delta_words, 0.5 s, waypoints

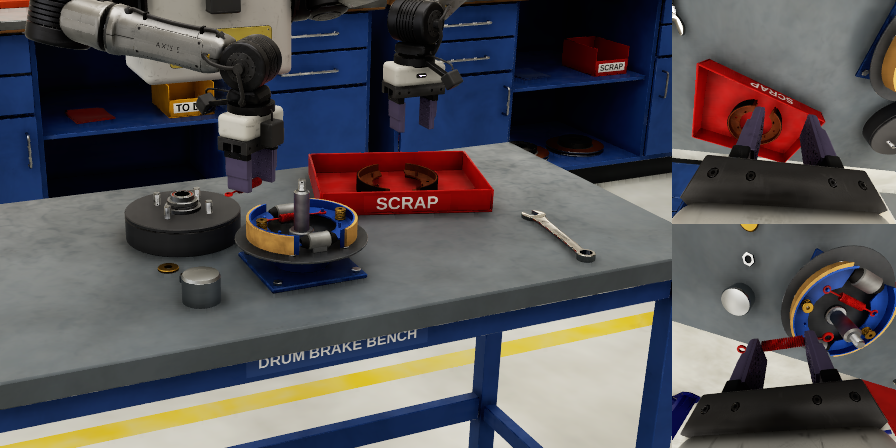R -118 508 1499, -1 100 0, 53 0 85, 49. L 138 493 1768, 0 100 0, -92 0 -40, 46. Base. Camera 682, 1 36 93, 100 -1 0

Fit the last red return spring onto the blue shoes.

R right 86 down 28 away 31 cw 33 close 10 L right 0 B500500500
